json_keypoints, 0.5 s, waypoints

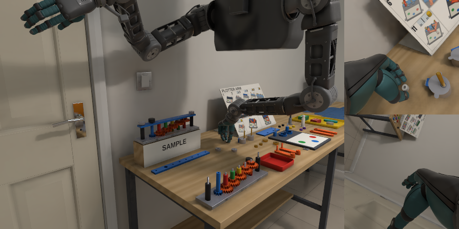R 744 -135 534, 53 -72 -44, 75 64 -15, 96, tips 15 -12 123, 21 106 124, 4 106 125, -13 107 122. L -77 -170 19, 0 -1 -100, 34 94 -1, 22, tips 15 -28 125, 24 -65 126, 7 -66 125, -10 -40 66. Base. Camera 923 579 451, -62 -75 -23, -77 64 -2
{"right": {"points": [681.0, -48.5, 587.4, 700.9, -172.6, 543.0, 788.1, -98.1, 525.5], "thumb": [15.0, -12.0, 123.1], "index": [21.1, 105.6, 124.2], "middle": [3.9, 106.3, 125.3], "ring": [-12.5, 106.7, 121.6]}, "left": {"points": [-76.5, -169.3, 138.9, -69.4, -150.0, 18.7, -83.7, -190.0, 19.0], "thumb": [14.6, -28.2, 124.7], "index": [23.7, -65.3, 125.7], "middle": [6.6, -66.0, 125.1], "ring": [-10.0, -40.0, 65.9]}, "base": [0.0, 0.0, 0.000]}

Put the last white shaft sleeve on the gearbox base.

{"right": {"points": [681.0, -48.2, 587.3, 700.9, -172.3, 542.8, 788.2, -97.8, 525.3]}, "left": {"points": [-76.4, -169.3, 133.9, -71.2, -155.1, 13.8, -81.9, -185.0, 14.0], "thumb": [14.9, -34.6, 124.8], "index": [23.7, -59.3, 125.7], "middle": [6.6, -61.0, 125.1], "ring": [-10.0, -40.0, 65.8]}, "base": [-0.1, 0.0, 0.000]}
